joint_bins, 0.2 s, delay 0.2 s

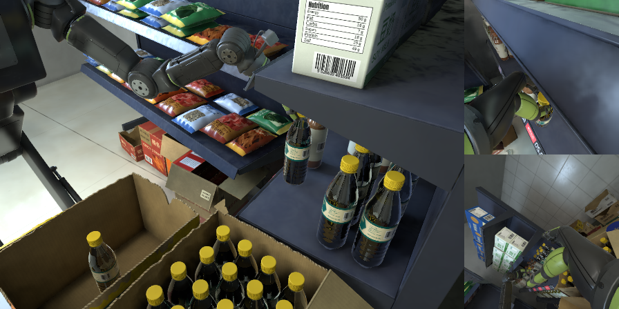R joints 16 40 -1 104 -62 38 -152, 515 -211 1066, 9 98 16, 99 -10 10, 96, tips 15 -12 123, 21 106 124, 4 106 125, -13 107 122, -28 104 102. L joints 50 18 0 69 -7 -74 76, 701 417 927, 58 -19 -79, -29 -96 1, 19, tips 15 -29 124, 24 -63 125, 6 -65 125, -10 -43 56, -22 -42 51. Torso joints 367. Camera 989 -251 1323, -48 65 -59, 81 59 0

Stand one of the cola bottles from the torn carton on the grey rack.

128 128 128 128 128 128 128 255 128 128 128 128 128 128 128 128 128 128 128 128 128 128 128 129 127 127 127 127 128 129 79 128 132 128 128 124 128 128 124 128 128 128 128 128 128 128 128
